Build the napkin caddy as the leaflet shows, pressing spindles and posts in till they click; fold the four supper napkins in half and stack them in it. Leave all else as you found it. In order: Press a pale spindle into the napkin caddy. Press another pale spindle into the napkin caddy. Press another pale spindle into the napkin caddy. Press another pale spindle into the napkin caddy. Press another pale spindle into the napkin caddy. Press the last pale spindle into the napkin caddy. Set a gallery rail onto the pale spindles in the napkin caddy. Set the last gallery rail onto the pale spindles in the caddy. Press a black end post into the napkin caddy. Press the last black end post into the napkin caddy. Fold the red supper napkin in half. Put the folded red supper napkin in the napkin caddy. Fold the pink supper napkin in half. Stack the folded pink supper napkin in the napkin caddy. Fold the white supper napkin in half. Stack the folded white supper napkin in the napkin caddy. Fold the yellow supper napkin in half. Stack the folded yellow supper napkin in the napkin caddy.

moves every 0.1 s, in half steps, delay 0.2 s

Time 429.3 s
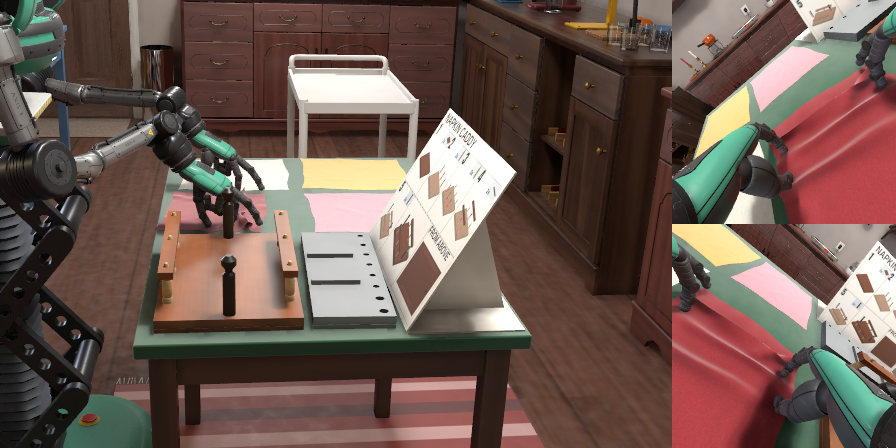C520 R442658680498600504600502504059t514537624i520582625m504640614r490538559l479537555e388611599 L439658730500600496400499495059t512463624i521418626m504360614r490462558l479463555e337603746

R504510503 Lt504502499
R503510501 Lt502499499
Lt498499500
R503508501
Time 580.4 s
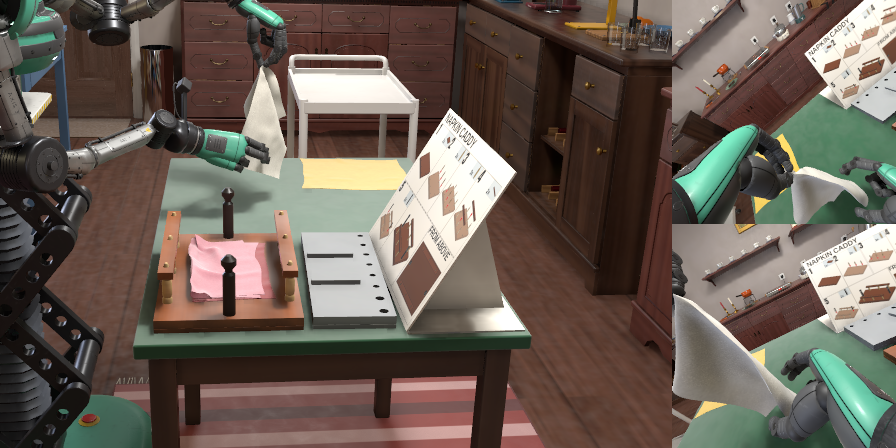C520 R456632717532547582593500463060t510510624i521586625m504585626r490538559l479537555e380611614 L465586731500600497400500503000t511464625i521453621m504451620r490462558l479463555e378574773

Rt502519501i502488500m499489500
Rt502519500i502488500m500489500
Ri500488499m500488499
Ri499488498m501489498
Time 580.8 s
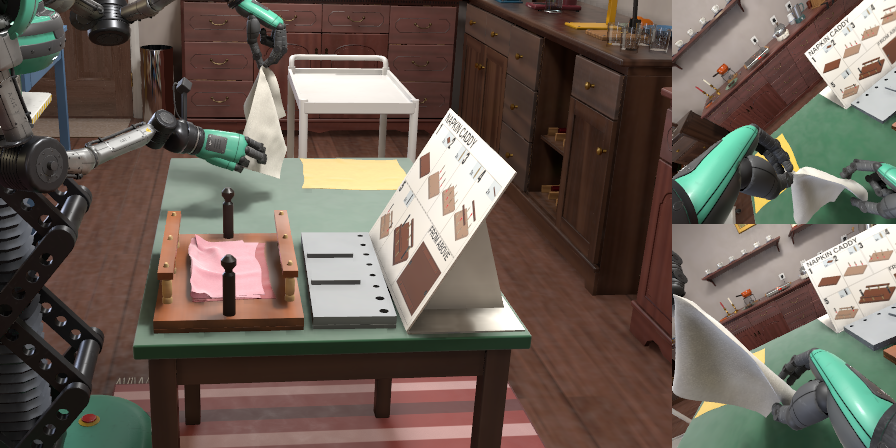C520 R457632717532547582593500463031t513529625i522574626m503575626r490538559l479537555e380612614 L465587731500600497400500503000t511464625i521453621m504451620r490462558l479463555e378574773

Ri499488498m501488497
Ri499489498m501489497
Ri499489497m500489497
Ri499489496m500491497
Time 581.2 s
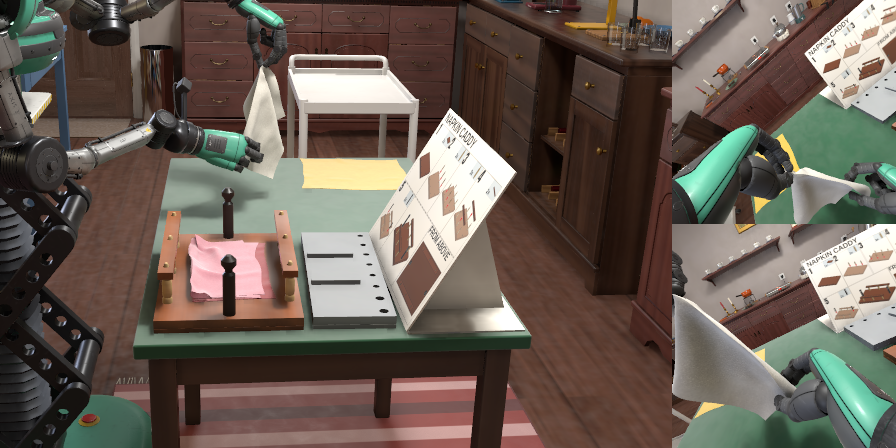C520 R457632717532547582593500463006t514538624i522559624m504559624r490538559l479537555e380612614 L465586731500600497400500503000t511464625i521453621m504451620r490462558l479463555e378574773

Ri499492497m500494498
hold
hold
hold
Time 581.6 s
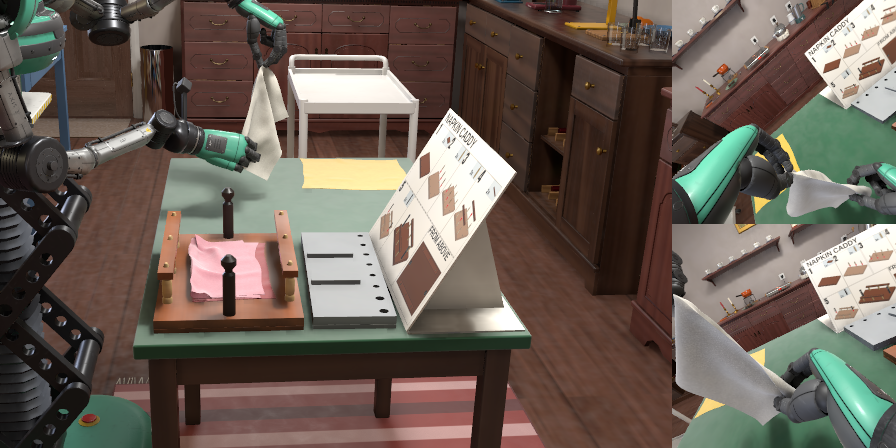C520 R457632717532547582593500463000t513535625i520549621m504550621r490538559l479537555e380612614 L465586731500600497400500503000t511464625i521453621m504451620r490462558l479463555e378574773

hold
hold
hold
hold
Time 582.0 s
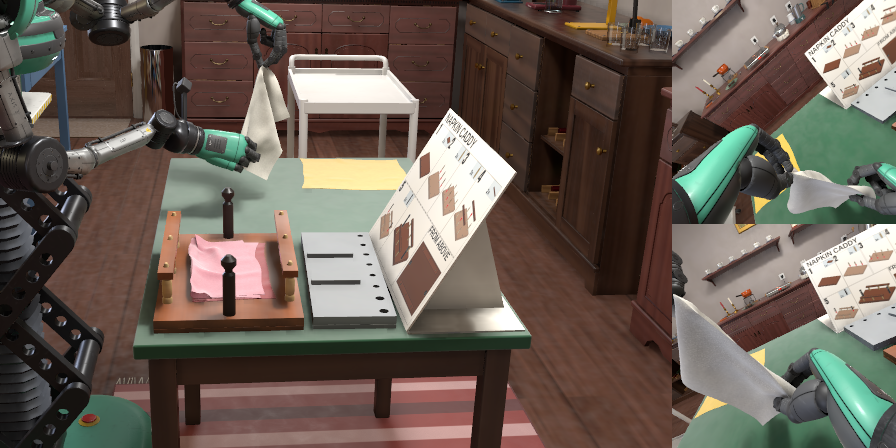C520 R457632717532547582593500463000t513535625i520548621m504549621r490538559l479537555e380612614 L465586731500600497400500503000t511464625i521453621m504451620r490462558l479463555e378574773

hold
hold
hold
hold
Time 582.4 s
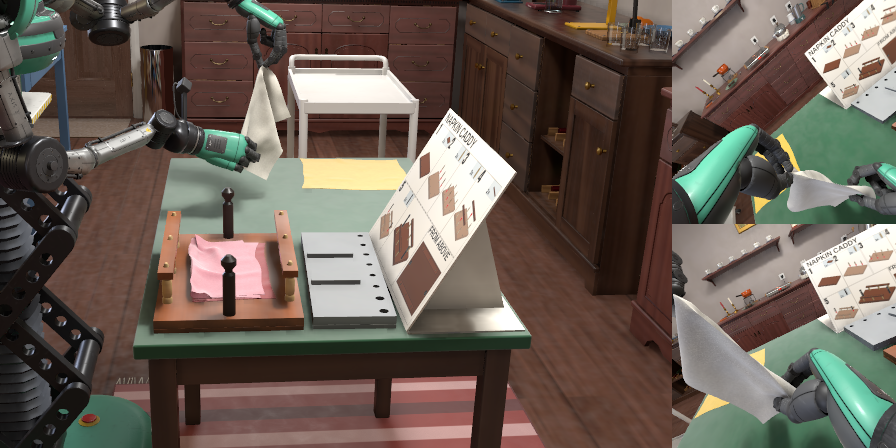C520 R457632717532547582593500463000t513535625i520548621m504549621r490538559l479537555e380612614 L465586731500600497400500503000t511464625i521453621m504451620r490462558l479463555e378574773

hold
hold
hold
hold
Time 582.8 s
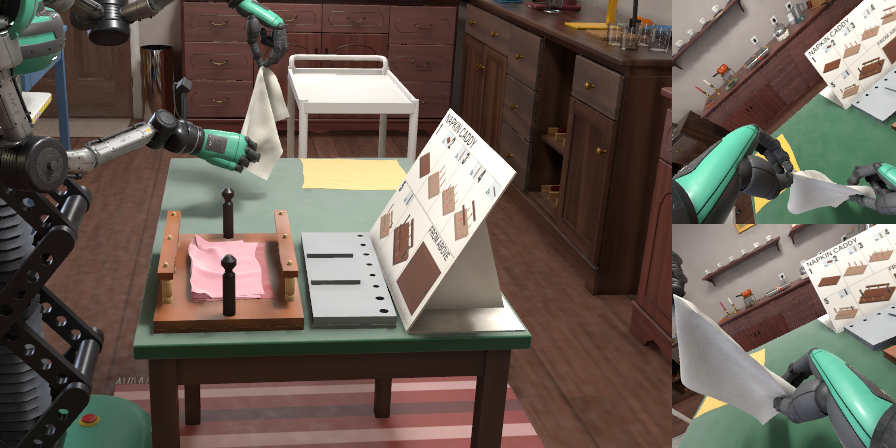C520 R457632717532547582593500463000t513535625i520548621m504549621r490538559l479537555e380612614 L465586731500600497400500503000t511464625i521453621m504451620r490462558l479463555e378574773

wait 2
R504506498
R505506493496498500500 L506504499
R507504487494496501500 L508506498
R508504485491496500500 L508508498
R509504482489494501500 L508510498
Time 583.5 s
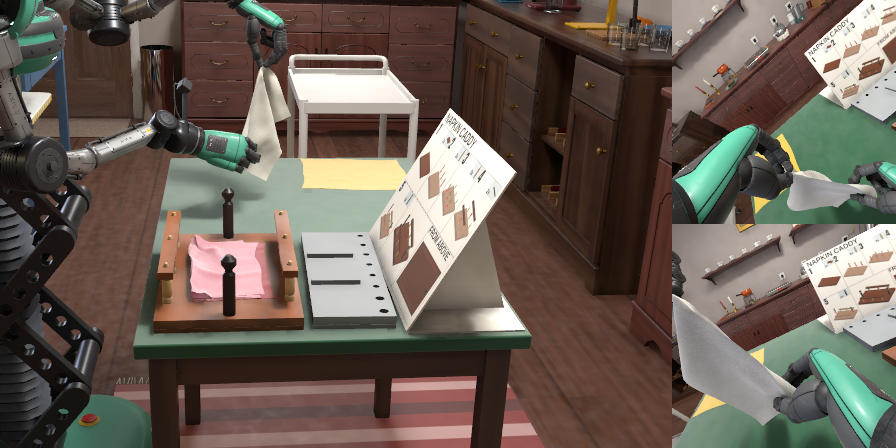C520 R457632716532549581593499464000t513535625i520548621m504549621r490538559l479537555e380612613 L465587731500600497400500503000t511464625i521453621m504451620r490462558l479463555e378574773

R511506477489494501500 L508512498
R511504474487492500500 L508514498
R513502473485492501500 L508514498
R511502474485492501500 L508514498
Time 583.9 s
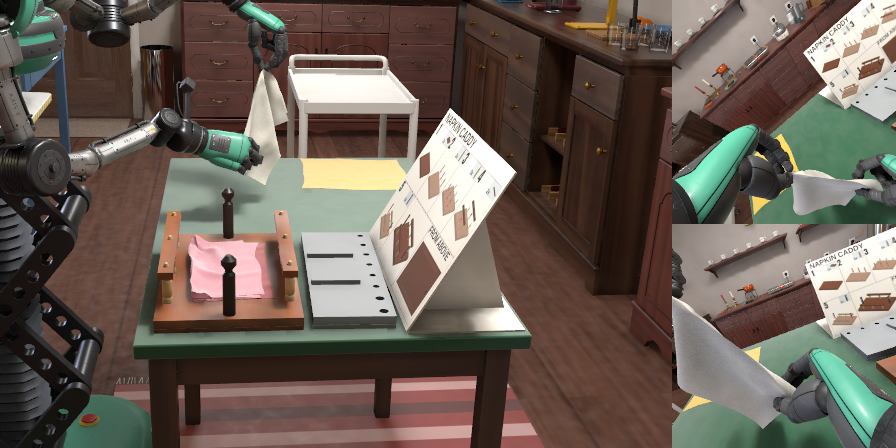C520 R458633711528555579595497468000t513535625i520548621m504549621r490538559l479537555e383612609 L465589730500600497400500503000t511464625i521453621m504451620r490462558l479463555e378575772

R511502474485492501500e508500458 L508516498
R513500473485492501500 L508516498500502500500
R513500473486492503500 L509514495
R513498473485492501500 L509512495
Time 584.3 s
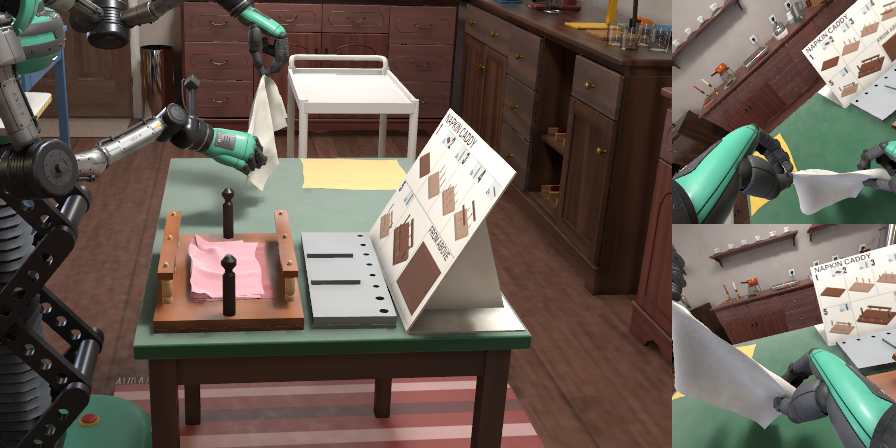C520 R460632704523565573597494475000t513535625i520548621m504549621r490538559l479537555e389611601 L466592729500600497400500503000t511464625i521453621m504451620r490462558l479463555e378576772

R512498476485492501500 L508514498
R513496478485492501500 L508514498
R513496478485492501500 L508514498
R513496478485492501500 L508514498
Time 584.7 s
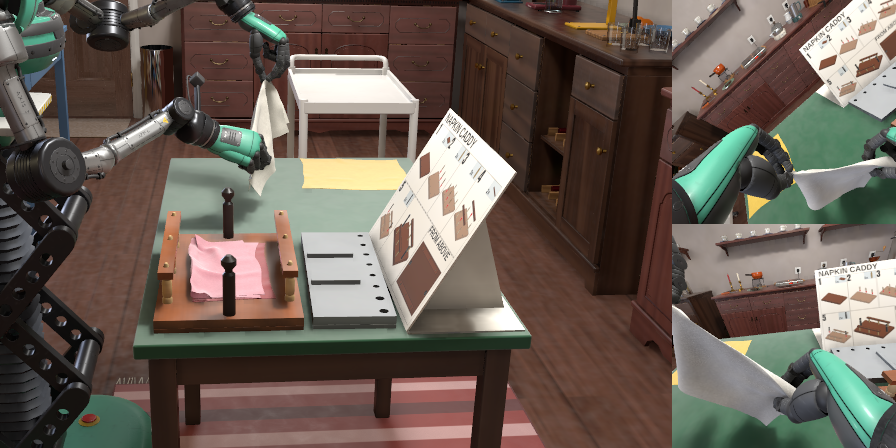C520 R462631698519572567598492481000t513535625i520548621m504549621r490538559l479537555e392609597 L467594728500600497400500504000t511464625i521453621m504451620r490462558l479463555e378577771

R513496478486492503500 L508514498
R514494479485490501500 L508514498
R514494479485490501500e513488469 L508514498
R514494479485492501500e512488471 L508514498
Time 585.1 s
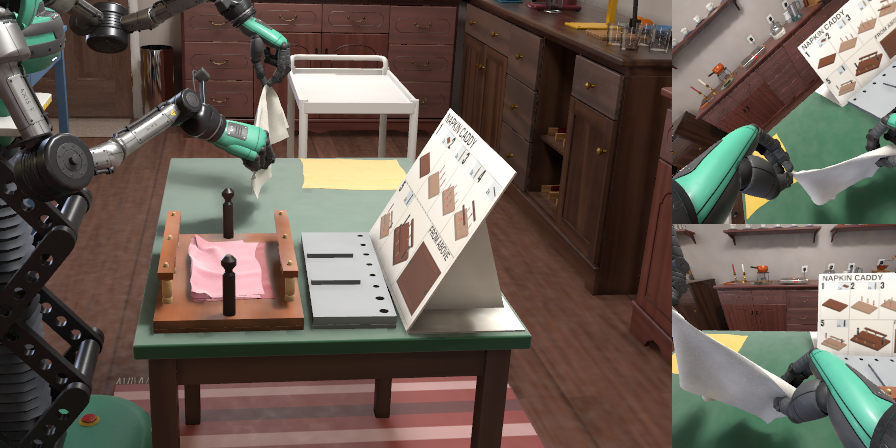C520 R464629693514579560599492487000t513535625i520548621m504549621r490538559l479537555e397607593 L467596728500600497400500504000t511464625i521453621m504451620r490462558l479463555e378578770

R513492482486492503500e510490475 L508514498
R513492482486492503500e509490478 L507516496
R514490484485492501500e510490479 L509514495
R514490484485492501500e510490479 L510514497
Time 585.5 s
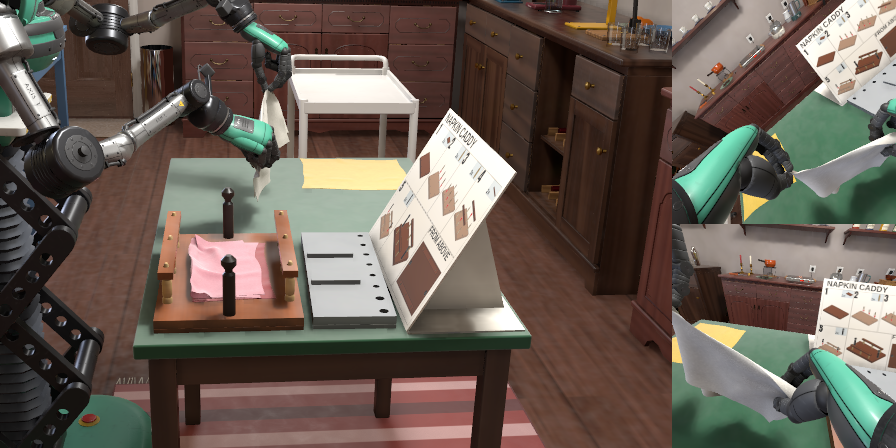C520 R466627688510586551600491496000t513535625i520548621m504549621r490538559l479537555e403603589 L468599727500600497400500504000t511464625i521453621m504451620r490462558l479463555e378579770

R514490484485492501500 L508514498
R513490487485492501500 L508516498
R513490487485492501500 L508514498
R513488487485492501500 L508514498
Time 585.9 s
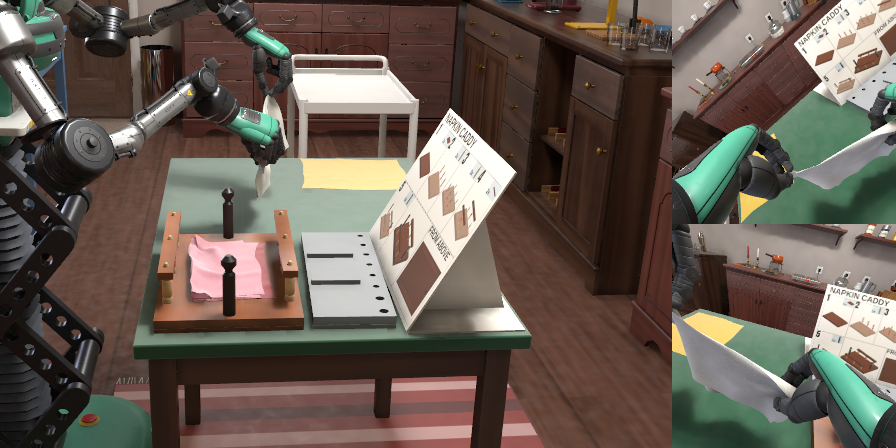C520 R468624684507591541600492503000t513535625i520548621m504549621r490538559l479537555e408600588 L468602726500600497400500504000t511464625i521453621m504451620r490462558l479463555e378580769

R514488488486492503500 L508514498500500500500
R515488490487492502500 L508514498
R515488490487492500500 L508514498
R513488491485492501500 L507516496
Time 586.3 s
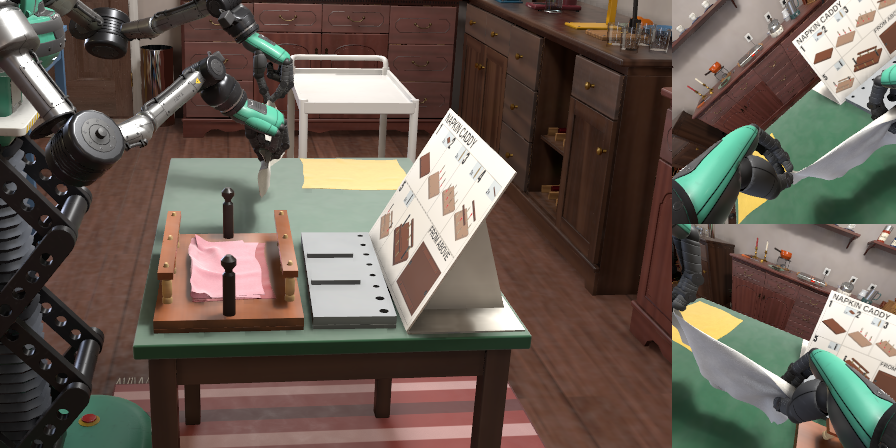C520 R470621681504594533599493509000t513535625i520548621m504549621r490538559l479537555e411597587 L469604725500600497400500504000t511464625i521453621m504451620r490462558l479463555e378581768

R514488493485492501500 L507516496
R512488494485492501500 L508516498
R512486494485492501500 L508514498
R513486495485492501500 L508514498500502500500
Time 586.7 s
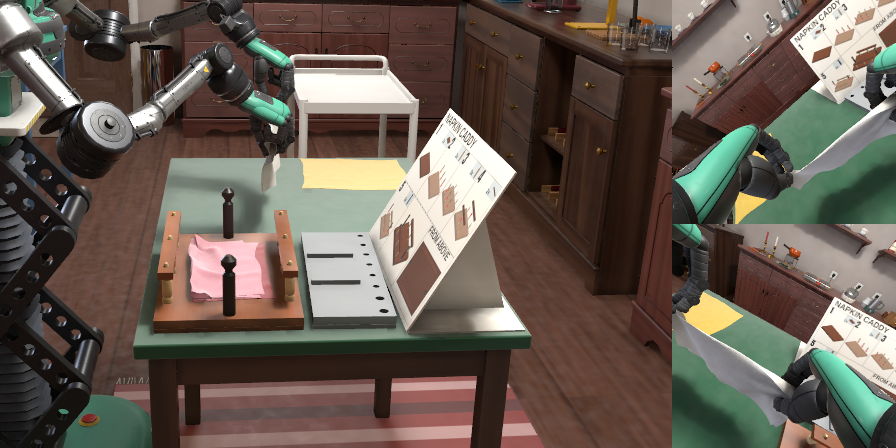C520 R472618678502598522599495516000t513535625i520548621m504549621r490538559l479537555e416593588 L470607724500600497400500504000t511464625i521453621m504451620r490462558l479463555e378582767

R514486497485492501500 L508514498
R513488498486492503500 L508514498
R513490498487494502500 L508514498
R511490499489494501500 L508512498
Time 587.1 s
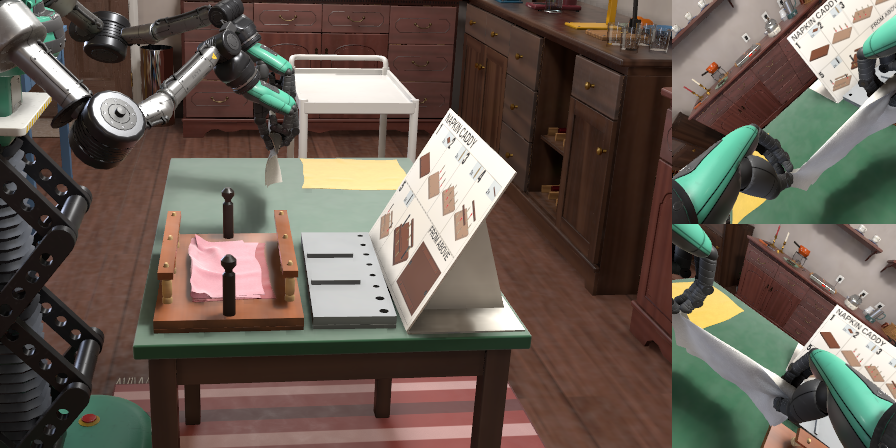C520 R474614676500599512598497522000t513535625i520548621m504549621r490538559l479537555e419591590 L470609723500600497400500505000t511464625i521453621m504451620r490462558l479463555e378583767

R509492500491496500500 L506510499
R510496502493496499500 L506508499
R508498503496498500500
L507506501
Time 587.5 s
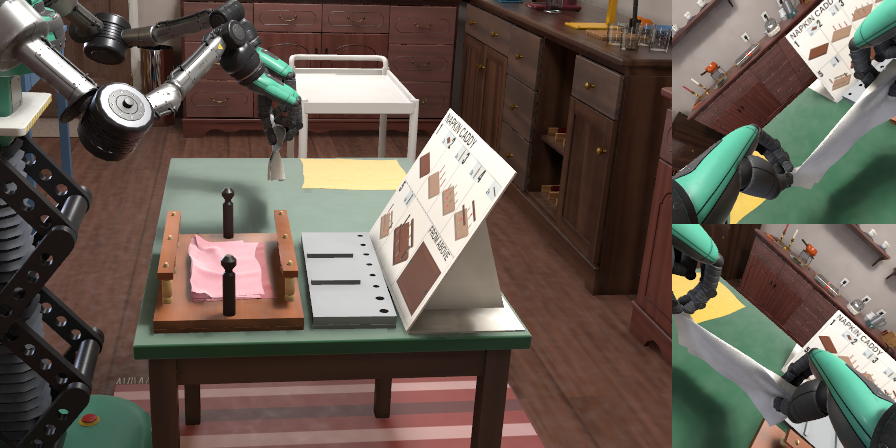C520 R475612676500600505597499525000t513535625i520548621m504549621r490538559l479537555e422588592 L471611723500600497400500505000t511464625i521453621m504451620r490462558l479463555e378583766

L505504502
hold
hold
hold
hold
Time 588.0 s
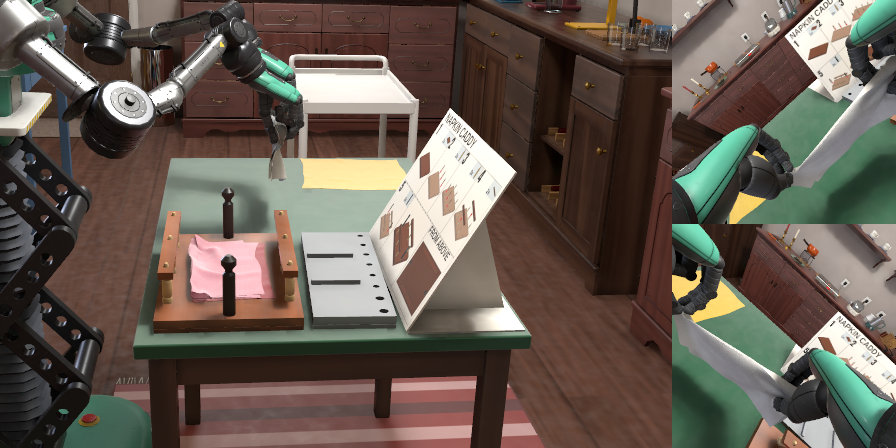C520 R476611676500600503597499526000t513535625i520548621m504549621r490538559l479537555e423587593 L471611723500600497400500505000t511464625i521453621m504451620r490462558l479463555e378583766

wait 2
R504502500500498496500 L506502499501500497500
R504502498500498491500 L506502499501500493500
R505502497500500487500 L505502497502500486500
R507500496503500483500e491502469 L504500496502498481500
R504498496503500479500 L506500495503498479500
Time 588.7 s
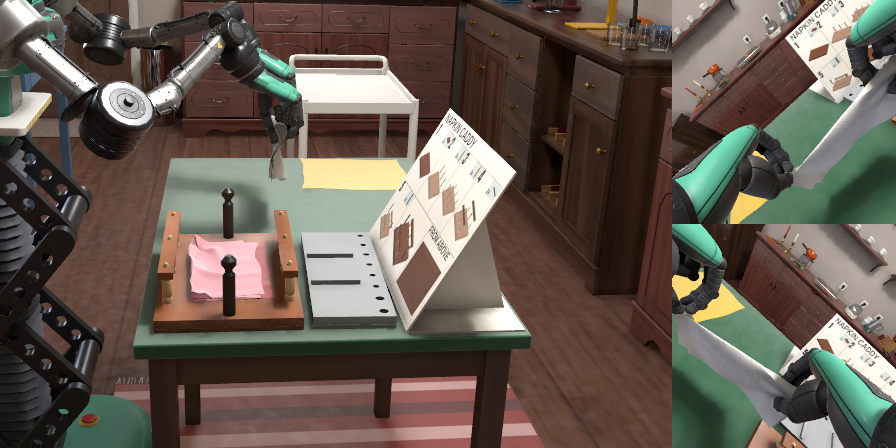C520 R476611675504600503596495527000t513535625i520548621m504549621r490538559l479537555e422588591 L471611722504600497400504505000t511464625i521453621m504451620r490462558l479463555e376584767

R505498493502500477500 L506500495503500476500
R506500495502500477500 L506500495503500474500
R506500495503498476500 L506500495502500477500
R506500495502498477500 L506500495503500479500
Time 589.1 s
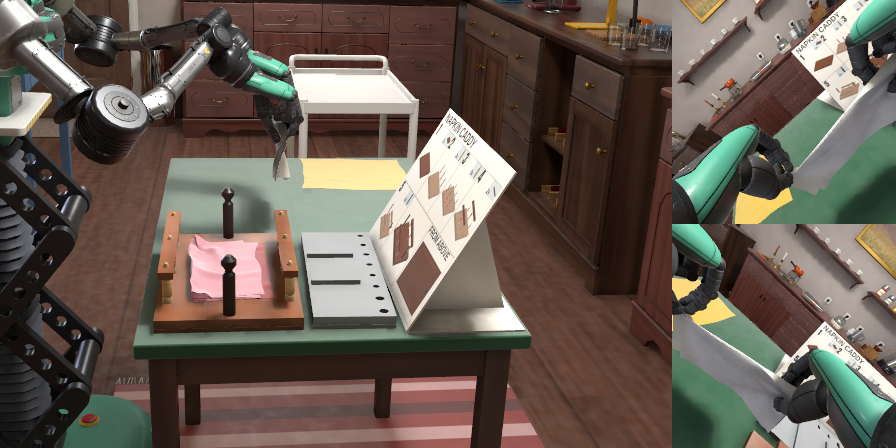C520 R477610674520598505594479526000t513535625i520548621m504549621r490538559l479537555e420588586 L472610721521598500402521505000t511464625i521453621m504451620r490462558l479463555e371585768

R506502495501500479500 L506500495503500479500
R505502497501500484500 L507502496501498484500
R504502498501500488500 L506504499501498488500
hold
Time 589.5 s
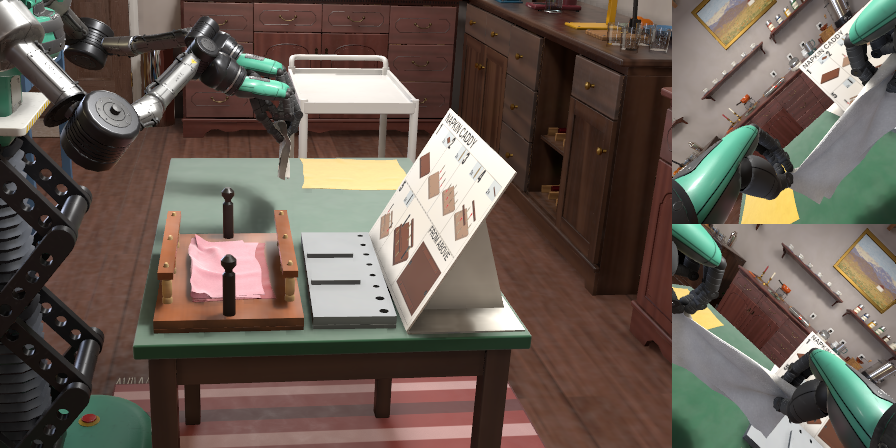C520 R478609673535594507590465526000t513535625i520548621m504549621r490538559l479537555e418590583 L473609720535594501406535506000t511464625i521453621m504451620r490462558l479463555e367587767

hold
hold
hold
hold
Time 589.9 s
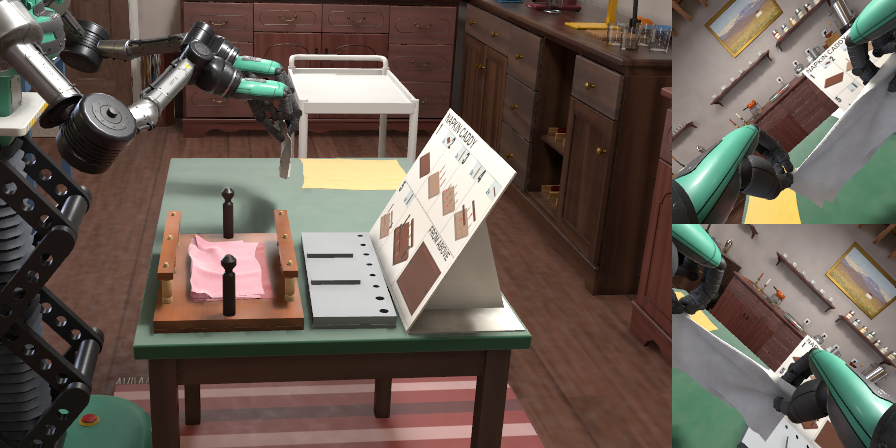C520 R478609672540592507588460526000t513535625i520548621m504549621r490538559l479537555e417590582 L473609719540592502408540505000t511464625i521453621m504451620r490462558l479463555e365588767

hold
hold
L505506502
hold
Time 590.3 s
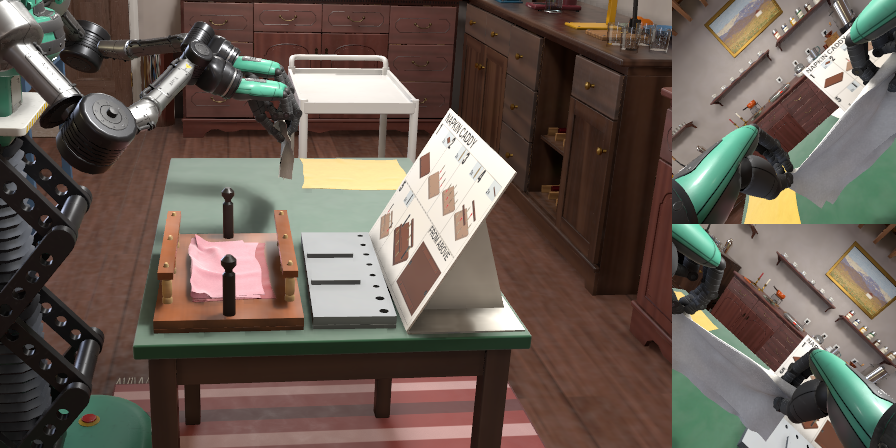C520 R478609672539592507588460526000t513535625i520548621m504549621r490538559l479537555e417590582 L473609719540592502408540505000t511464625i521453621m504451620r490462558l479463555e365588767

hold
hold
hold
hold
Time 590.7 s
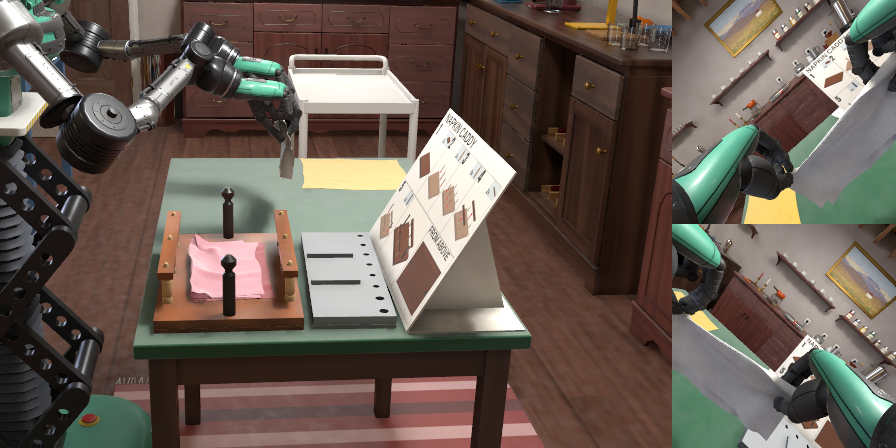C520 R478609672539592507588460526000t513535625i520548621m504549621r490538559l479537555e417590582 L473609719540592502408540505000t511464625i521453621m504451620r490462558l479463555e365588767

R509506495501500502500 L509504495499500503500
R516508487500500504500 L514506488499500507500
R523510479499500507500 L520506481500500509500
R528510475497498508500 L523508475499500512500
R531510469496498511500 L527508469499502516500
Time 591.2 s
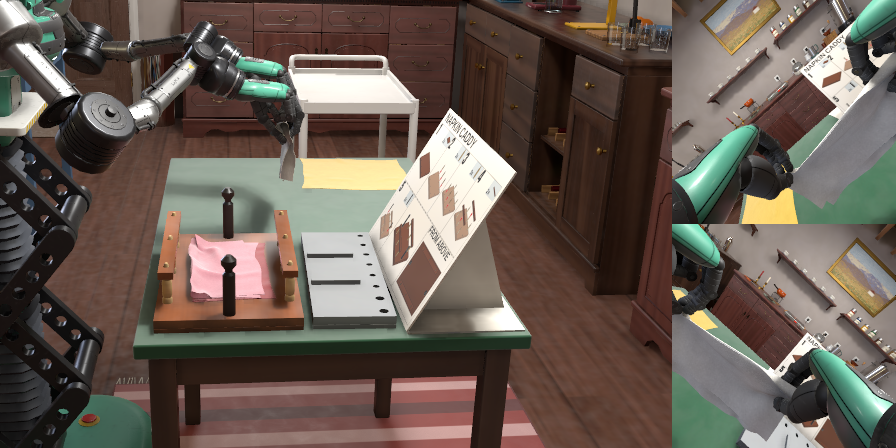C520 R480609670537593507589463526000t513535625i520548621m504549621r490538559l479537555e417589580 L475609717536593501407536505000t511464625i521453621m504451620r490462558l479463555e369589765

R532512466497500513500 L528508466499502516500
R534512465499500512500e499482467 L528508463499500516500
R533512463498500510500e497480463 L528508461499502516500
R528510463497498508500 L525506461500502513500
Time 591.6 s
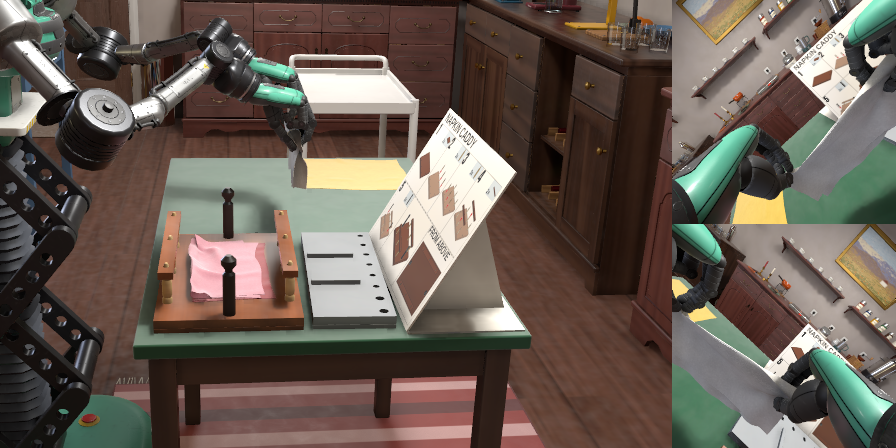C520 R486611662529596506592471527000t513535625i520548621m504549621r490538559l479537555e418586576 L479611709525597500403525506000t511464625i521453621m504451620r490462558l479463555e379591758

R525510461497498508500 L521506458499502512500
R519508459 L519506457500502509500
R516508456500498504500 L516504456499504507500
R513508455 L512504453500504504500
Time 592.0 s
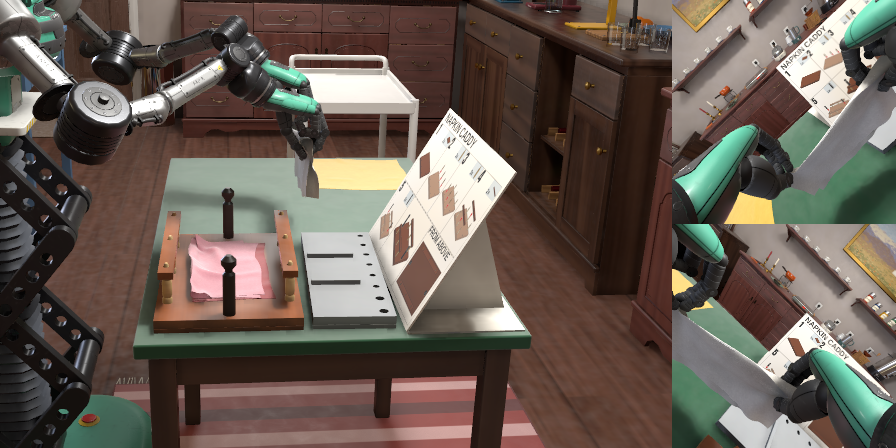C520 R490613655524597504593476528000t513535625i520548621m504549621r490538559l479537555e419584573 L483611702517599500402517507000t511464625i521453621m504451620r490462558l479463555e387592753

R512506453499498503500 L511504452500504504500e512500487
R512506453 L511506452500504504500e513500487
R512508453499498503500 L511506452500504504500
R512508453499498503500 L511506452500504504500
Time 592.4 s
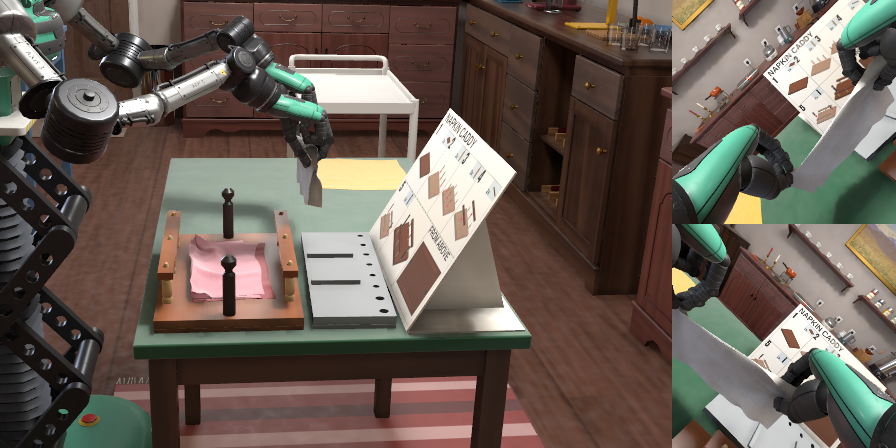C520 R492613644522597504593477530000t513535625i520548621m504549621r490538559l479537555e416581566 L484612692513599499401513510000t511464625i521453621m504451620r490462558l479463555e393592746

R511506452499498503500 L512504453500504504500
R511506452498498501500 L511504452500504504500
R511506452498498501500 L511504452500504504500
R511508452499498503500 L511506452500504504500
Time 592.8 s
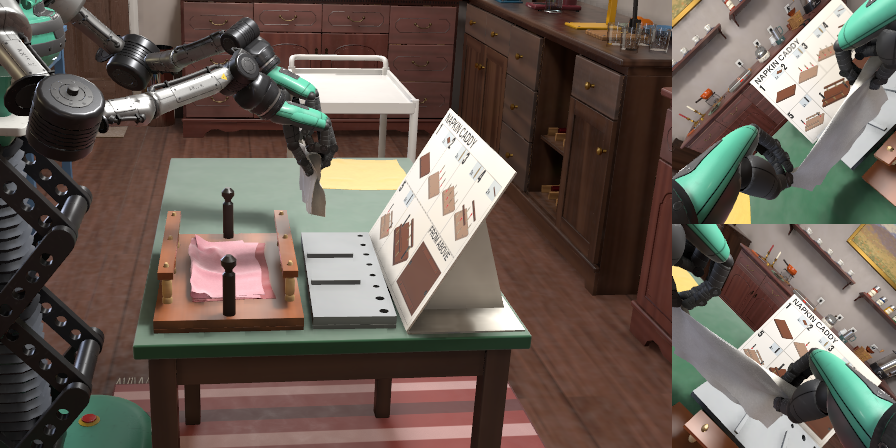C520 R494614634521598504593479532000t513535625i520548621m504549621r490538559l479537555e413579559 L486612681510600499401510513000t511464625i521453621m504451620r490462558l479463555e398592740

R514508453499498503500 L513506451500504504500
R514508453499498503500 L513506451500504504500
R513506451e469462453 L511504452500504504500
R511506452499498503500 L511504452500504504500
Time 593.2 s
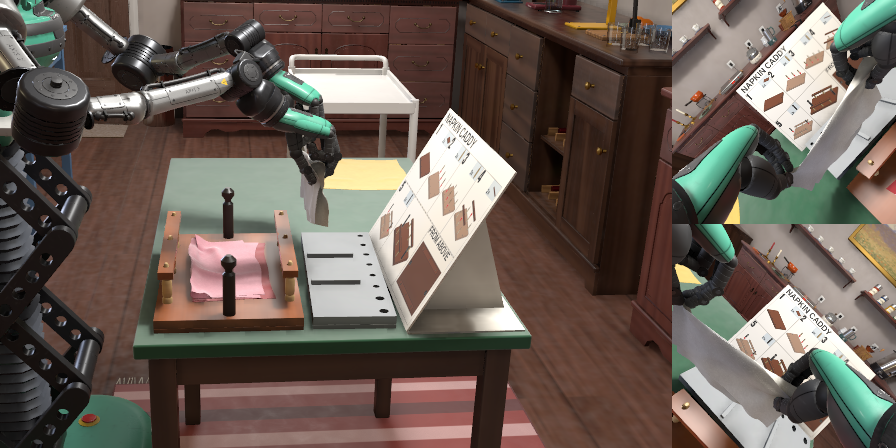C520 R495615624520598503592480533000t513535625i520548621m504549621r490538559l479537555e410575554 L487613671506600499401506516000t511464625i521453621m504451620r490462558l479463555e403591732

R511506452 L511506452499504503500
R513506451 L511506452499504503500
R513508451498498501500 L511506452500504504500
R513512451 L511506452500504504500
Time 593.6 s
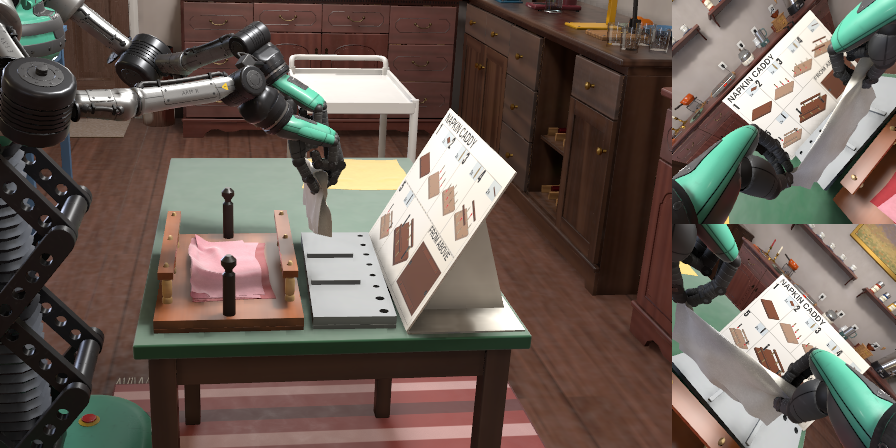C520 R497616612519598503592482535000t513535625i520548621m504549621r490538559l479537555e406570548 L488613659503600499402503519000t512464625i521453621m504451620r490462558l479463555e408589722

R512516453499498503500 L511506452499504503500
R512520453 L511510452499504503500
R511524456 L510510454
R511528459500498500500 L511510459500502500500e503496485
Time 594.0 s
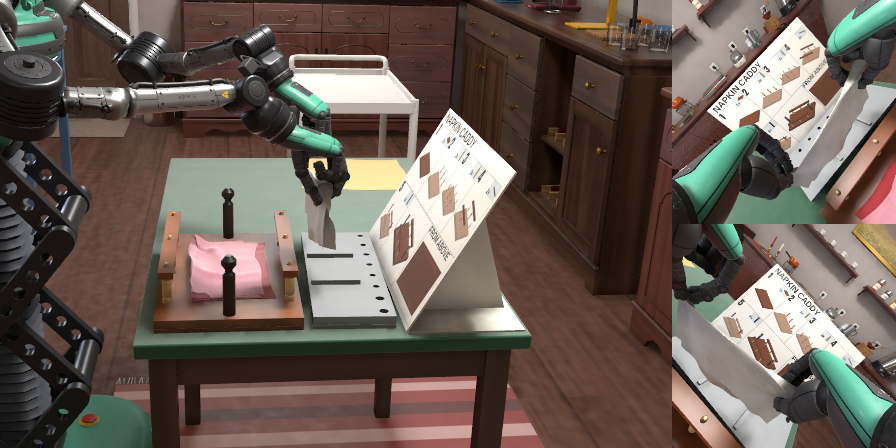C520 R498618602517598502592483537000t513535625i520548621m504549621r490538559l479537555e404567545 L490614649500600498402500522000t512464625i521453621m504451620r490462558l479463555e411586714

R511528465 L511512463500502500500e506492495
R511524472 L510510470e505494502
R508518480 L507510478e501498506
R507512487 Le498504510
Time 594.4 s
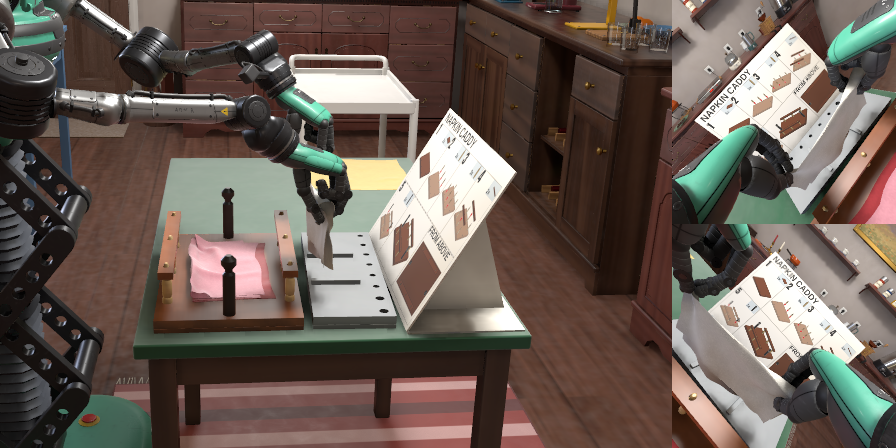C520 R499623595517598503591483538000t513535625i520548621m504549621r490538559l479537555e402567544 L490615641499600499403500523000t512464625i521453621m504451620r490462558l479463555e413583709

hold
hold
hold
hold
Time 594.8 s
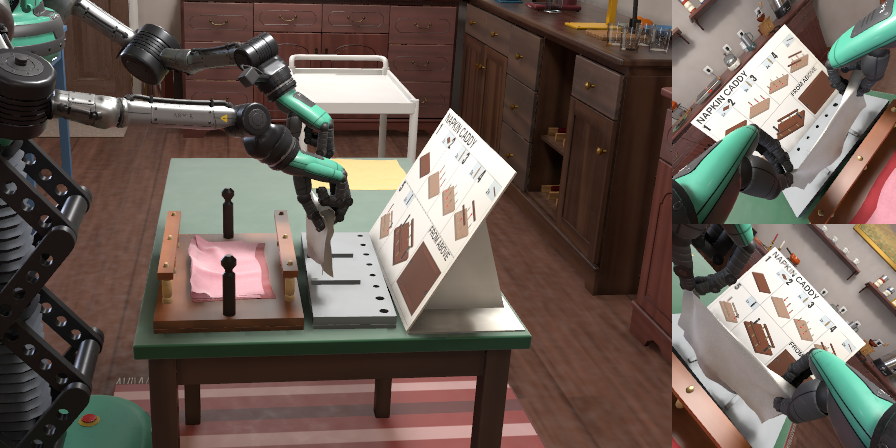C520 R499624594517598502591483538000t513535625i520548621m504549621r490538559l479537555e402567543 L491616640500600498403500523000t512464625i521453621m504451620r490462558l479463555e414582709

L505504497
R507502496 L506504495
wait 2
R507504496 L505502497
hold
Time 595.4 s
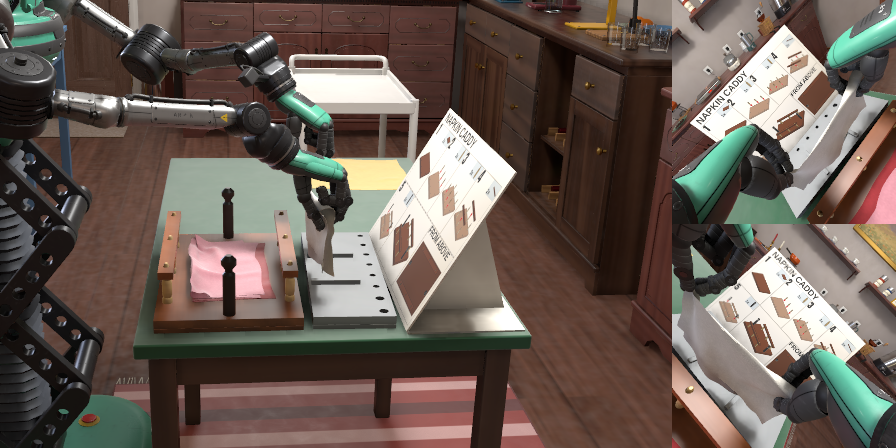C520 R499624594517598502591483538000t513535625i520548621m504549621r490538559l479537555e402567543 L491616639500600498403500523000t512464625i521453621m504451620r490462558l479463555e414582708

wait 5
R504506496 L504506498
R503508496 L502510499e498504523
R498512496 L499512498500502500500e498502528
R496514496498500501500 L498512496e497506524
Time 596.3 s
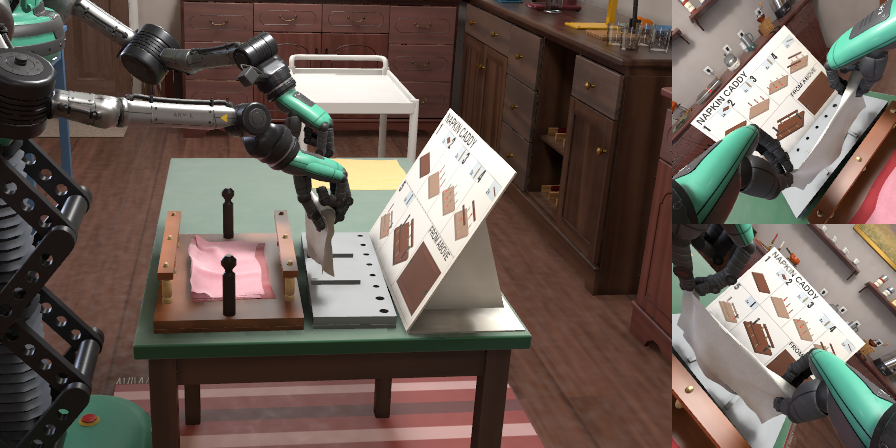C520 R499625594517598502591483538000t513535625i520548621m504549621r490538559l479537555e402567543 L490616639500600498403500523000t512464625i521453621m504451620r490462558l479463555e414582709

R494518496 L496514497e493512522
R494520496 L495516498
R493518495 L494516496
R493518495 L494516496
